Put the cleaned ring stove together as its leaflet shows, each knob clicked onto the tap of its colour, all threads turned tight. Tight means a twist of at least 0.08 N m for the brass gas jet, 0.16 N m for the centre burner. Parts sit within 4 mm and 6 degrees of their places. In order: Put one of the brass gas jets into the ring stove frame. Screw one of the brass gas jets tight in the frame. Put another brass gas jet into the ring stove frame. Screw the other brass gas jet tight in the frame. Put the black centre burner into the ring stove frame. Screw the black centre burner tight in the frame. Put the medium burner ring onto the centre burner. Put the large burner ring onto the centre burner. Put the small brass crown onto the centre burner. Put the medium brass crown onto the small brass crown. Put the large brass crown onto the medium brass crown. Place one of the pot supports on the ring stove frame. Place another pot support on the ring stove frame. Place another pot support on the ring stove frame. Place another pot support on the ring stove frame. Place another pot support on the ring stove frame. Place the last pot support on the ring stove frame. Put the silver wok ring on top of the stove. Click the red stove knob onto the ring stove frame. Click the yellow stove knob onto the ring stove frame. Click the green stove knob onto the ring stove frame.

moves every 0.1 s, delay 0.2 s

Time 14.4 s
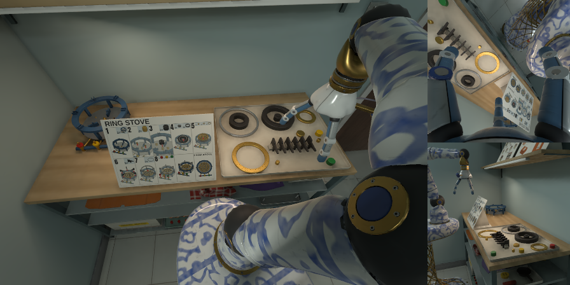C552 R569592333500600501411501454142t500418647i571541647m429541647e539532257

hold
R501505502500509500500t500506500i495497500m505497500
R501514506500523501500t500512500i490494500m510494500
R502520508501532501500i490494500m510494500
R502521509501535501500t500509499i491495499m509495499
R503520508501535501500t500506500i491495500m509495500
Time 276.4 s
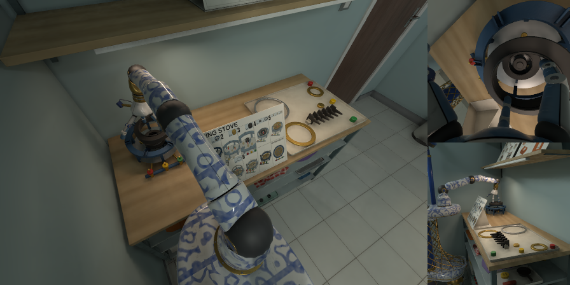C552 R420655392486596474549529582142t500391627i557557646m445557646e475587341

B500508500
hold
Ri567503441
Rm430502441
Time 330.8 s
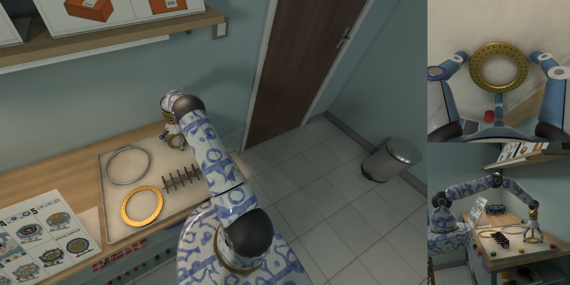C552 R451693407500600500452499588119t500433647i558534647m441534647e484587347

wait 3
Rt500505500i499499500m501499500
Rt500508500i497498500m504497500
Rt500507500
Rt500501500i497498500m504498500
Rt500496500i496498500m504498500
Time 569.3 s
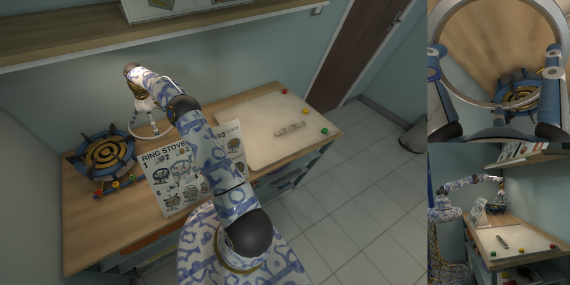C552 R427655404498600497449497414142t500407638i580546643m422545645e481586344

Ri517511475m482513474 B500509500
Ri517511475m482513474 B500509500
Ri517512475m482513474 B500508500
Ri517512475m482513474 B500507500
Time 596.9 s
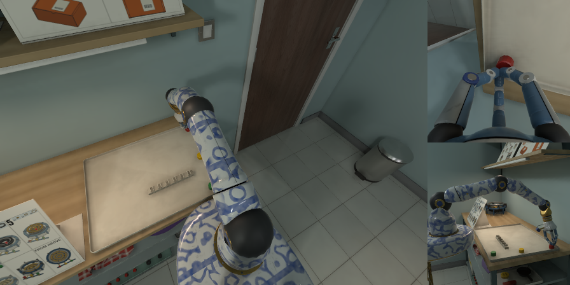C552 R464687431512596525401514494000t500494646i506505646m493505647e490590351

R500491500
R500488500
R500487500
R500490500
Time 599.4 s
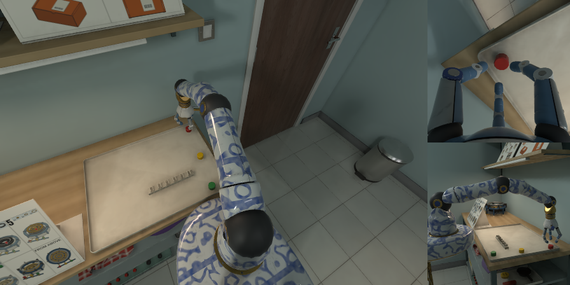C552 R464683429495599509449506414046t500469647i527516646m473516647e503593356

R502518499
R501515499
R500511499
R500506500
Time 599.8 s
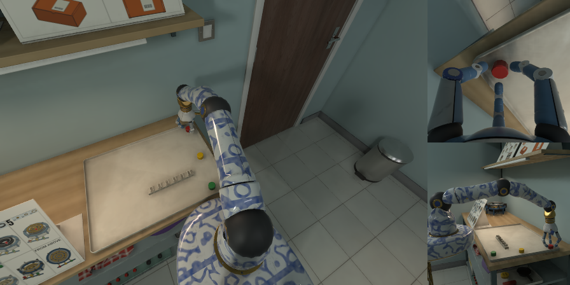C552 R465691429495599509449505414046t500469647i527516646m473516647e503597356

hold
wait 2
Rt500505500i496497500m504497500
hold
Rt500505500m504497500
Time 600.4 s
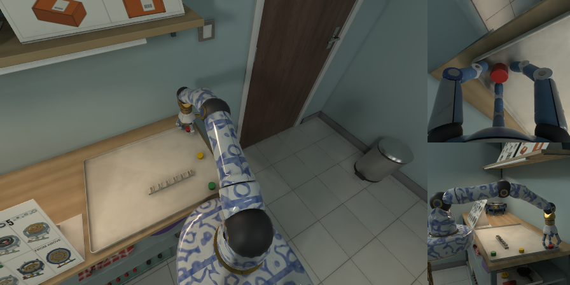C552 R465692429495599509449506414046t500469647i527516646m473516647e503598356

Rt500505500i496498500m505498500
Rt500505500i496498500m505498500
Rt500505500i496498500m505498500
Ri496498500m502499500
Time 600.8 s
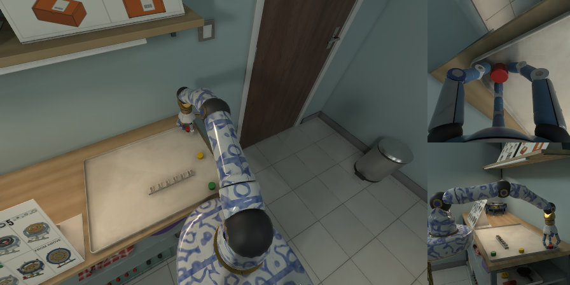C552 R465692429495599509449506414033t500476647i522513646m478512647e503598356

Rt500508497i491495496m510494496
Rt500515493i481489490m520488489
Rt500516492i480488489m521488488
Rt500514493i482490490m519489489
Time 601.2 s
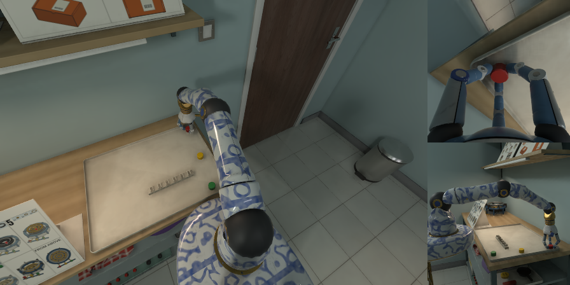C552 R465692429495599509449506414028t500479647i520511646m481512647e503598356

Rt500514493
hold
hold
R500492494
R500484487
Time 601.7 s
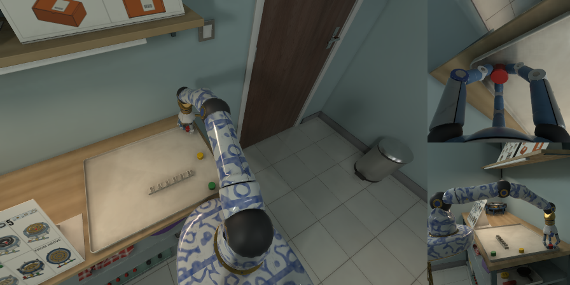C552 R465692429495599509449506414027t500480646i519511646m481511646e503598356

R501476481t500515493i481489490m519488490
R501471478
R500466475499500500500t500517492i479488488m521487488
R500465473t500519490i476487485m524486485
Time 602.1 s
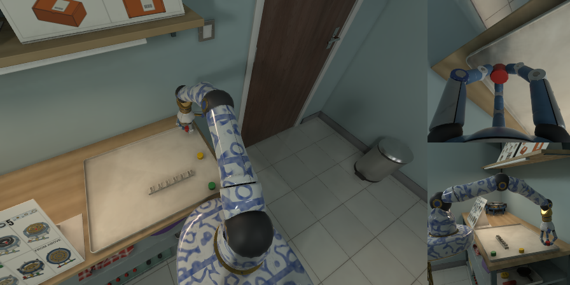C552 R465684422495599510449506414027t500480646i519511646m481511646e506584353

R500468475t500520489i475486484m525485484
R500473479t500520490i476486485
R500480484
R500486489
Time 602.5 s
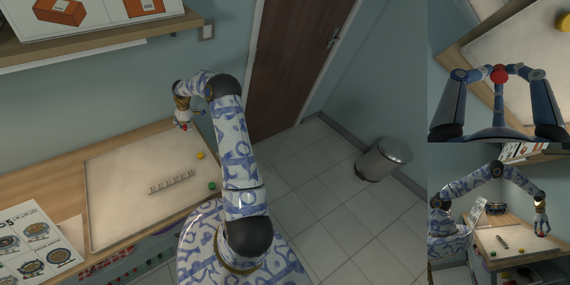C552 R465671412495599510449506414026t500480646i519511646m481511646e508569347

R500492495
R500497498
hold
hold
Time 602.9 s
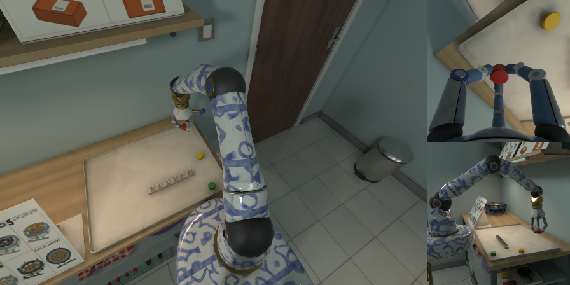C552 R465667409495599509449505414026t500480646i519511646m481511646e509566344

B500501500
B500503500
B500506500
B500510500
B500514500
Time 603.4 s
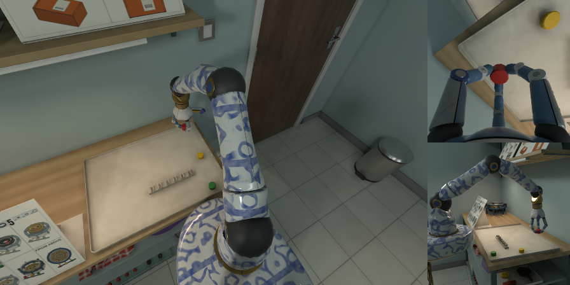C552 R465667409495599509449505414026t500480646i519511646m481511646e509566344

B499517500
B499521500
B500525500
B500528501
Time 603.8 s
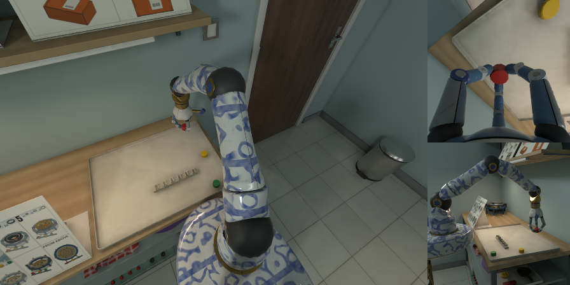C552 R464667409495599509449505414026t500480646i519511646m481511646e509566344

B499531501
B499533500
B499537500
B499540500
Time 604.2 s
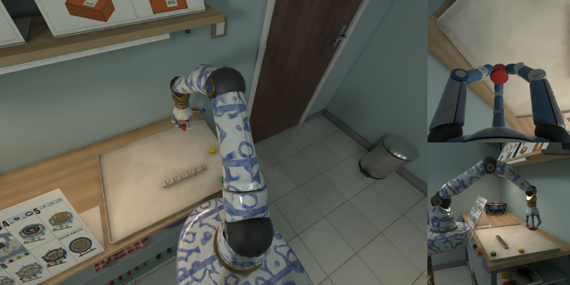C552 R464667409495599509449505414026t500480646i519511646m481511646e509566345

B499543500
B499545501
B499548501
B499551500
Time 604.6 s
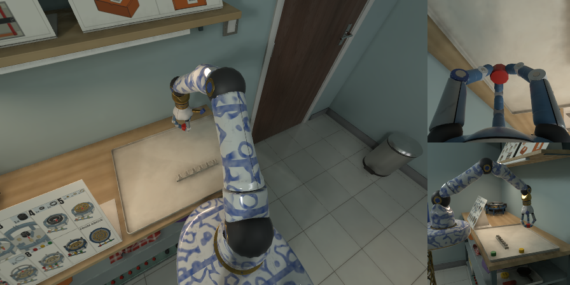C552 R464667409495599509449505414026t500480646i519511646m481511646e509566344

B499553500
B499554501
B499556501
B499558500
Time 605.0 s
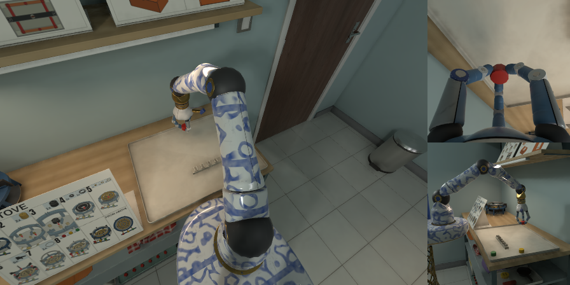C552 R464667409495599509449505414026t500480646i519511646m481511646e509566344

B499559500
B499560500
B499560501
B499563501
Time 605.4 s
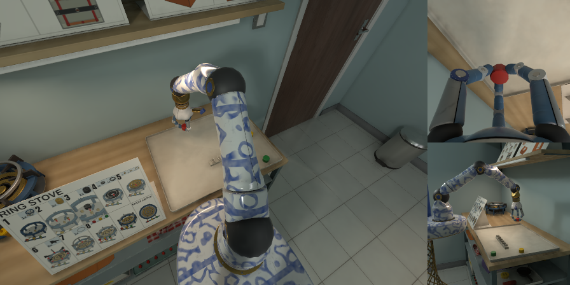C552 R465667409495599509449505414026t500480646i519511646m481511646e509566345

B499563501
B499564500
B498563500
B498564500
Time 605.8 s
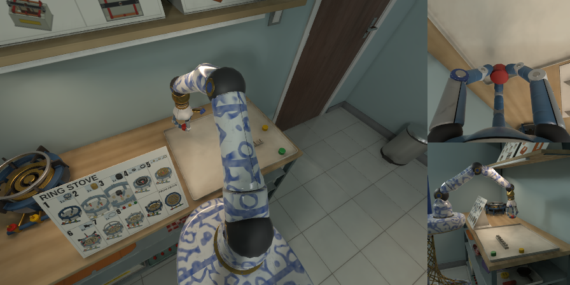C552 R465667409495599509449505414026t500480646i519511646m481511646e509566345

B499562501
B499563501
B499562501
B499562500
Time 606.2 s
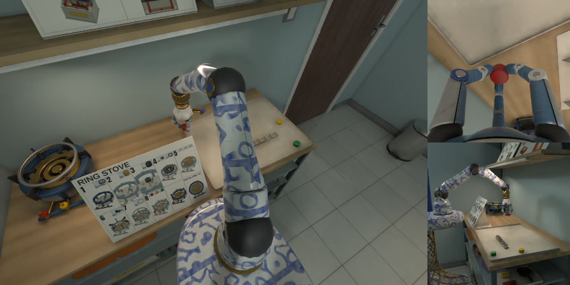C552 R465667409495599509449505414026t500480646i519511646m481511646e509566344

B499560500
B499558501
B499557501
Rt500517491i476495487 B499556500
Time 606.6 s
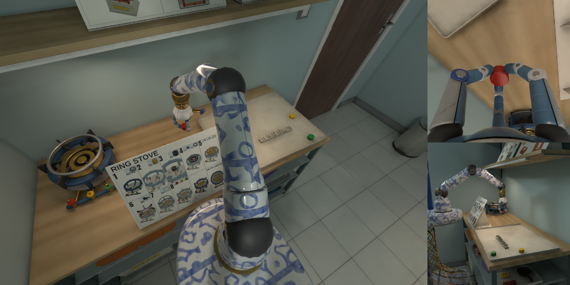C552 R464667409495599509449505414025t500482645i519505644m480512646e509566344

Ri476498489m526481483 B499553500
Ri477500490m525479483 B499552501
B498549501
B499548500
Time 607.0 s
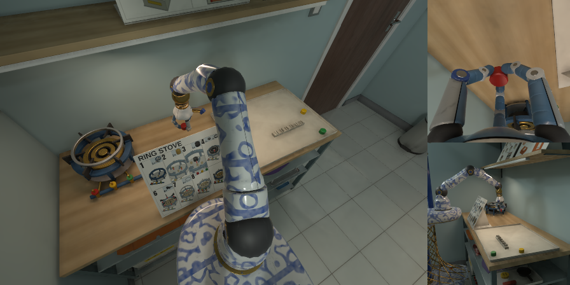C552 R465667409495599509449505414024t500482645i517505644m480514647e509566345

B499544500
Rm530485482 B499542500
Ri481491489m532488482 B499539501
Rt499515492i482489489m534491482 B499536501
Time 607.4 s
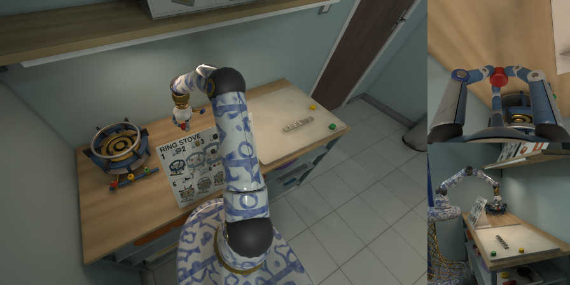C552 R465667409495599509449505414025t500483645i514513644m475506647e509566344

B499533500
Rt499515493i482487489m535492482 B500530500
B500527500
Rt499515492i479489488m533489481 B500524500
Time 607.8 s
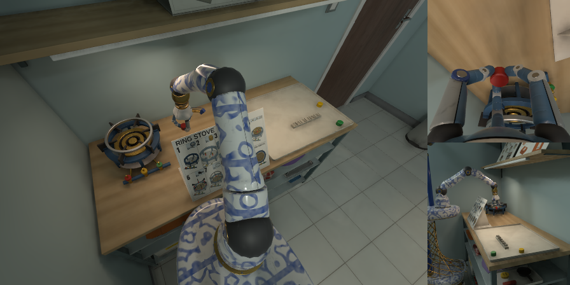C552 R465667409495599509449505414025t500483645i516511645m477510647e509566345

Rt499514492i477491487m532486480 B499520500
Rt499514493 B499516500
Rt499514493m530486481 B500513500
Rt499514493 B500509500
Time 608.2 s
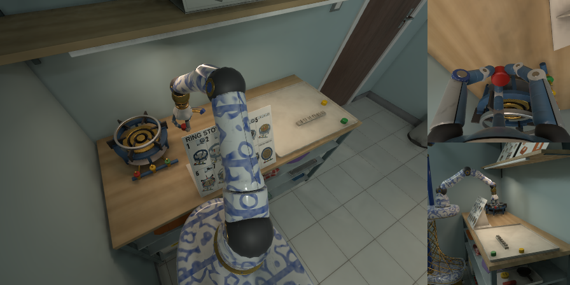C552 R465667409495599509449505414025t500483645i518510645m479512647e509566345

Rt499513493 B500506500
Rt499513493m531486481
Rt499513493i476492487
Rt499513494
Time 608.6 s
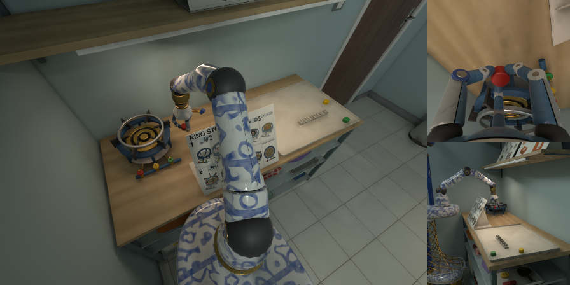C552 R465667409495599509449505414025t500483645i518510645m479512647e509566345

Rt499513494
Rt499513494i475493487
Rt499513494
Rt499513494
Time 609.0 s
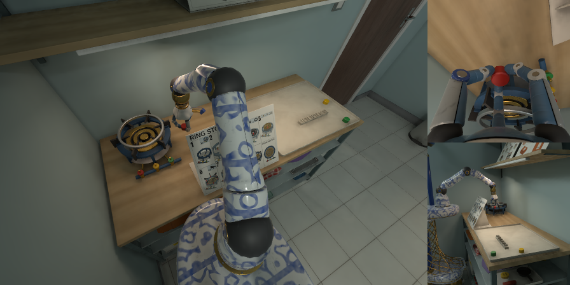C552 R465667409495599509449505414025t500483645i518510645m479512647e509566345

Rt499513493
Rt499512494
Rt499512494m532487480
Rt499512494
R500494500t498512494i475493487
R500486500t498512494
R496479495t498511494i475494487
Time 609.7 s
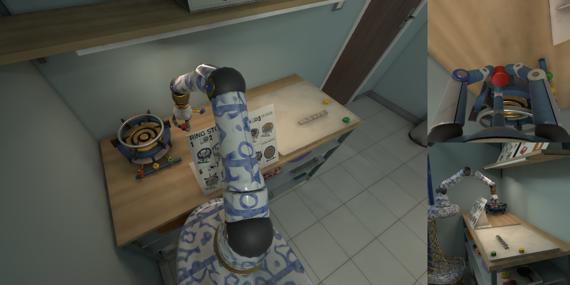C552 R465667409495599509449505414025t500483645i518510645m479512647e509565344

R490476488t498511494
R480479479t498511495
R472484470t498511495
R468490464t498511495
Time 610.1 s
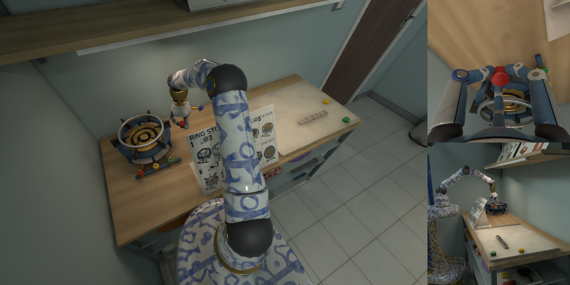C552 R462658406495599510449506414025t500483645i518510645m479512647e508560340

R466494461t498511495
R464496460t498511495
R464497460t498511495
R465498461t498510495
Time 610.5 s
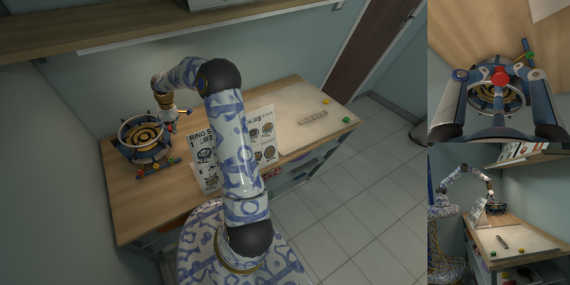C552 R448655391495599510449506414025t500483645i518510645m479512647e501554333

R465498461t498510495m533488479
R464498461t498510495i475495487
R464500460t498510495
R465506462t498510495
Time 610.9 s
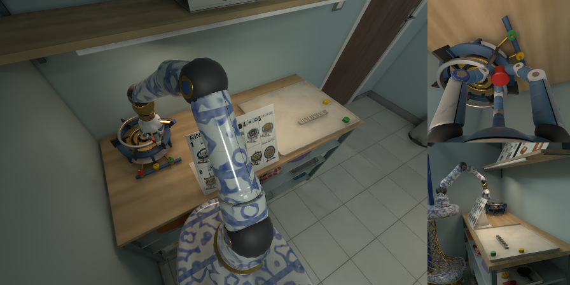C552 R433654374495599509449505414025t500483645i518510645m479512646e494552326

R467514463t498510495
R473523471t498510496
R483532480t498509496
R491534490t498509496
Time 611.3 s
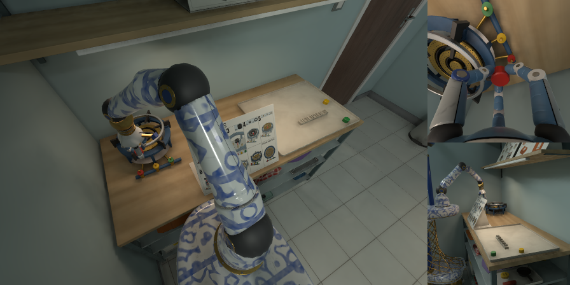C552 R419658359495599509449505414025t500483645i518511645m479512646e484554323

R497532496t498509496
R500525499t498509496
R501518500t498509496i474496487
R501510500t498509496
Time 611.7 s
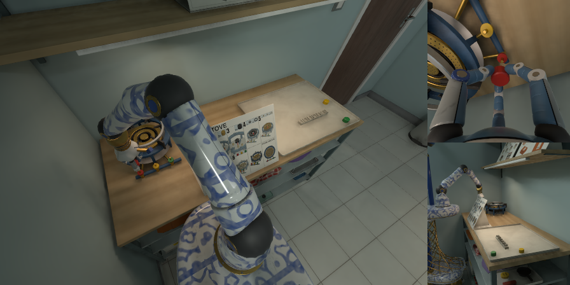C552 R416671355495599509449505414025t500483645i518511645m479512646e478560325

R501504500t498509496
Rt498509496i474495487
Rt498509496
Rt498509496m533488479
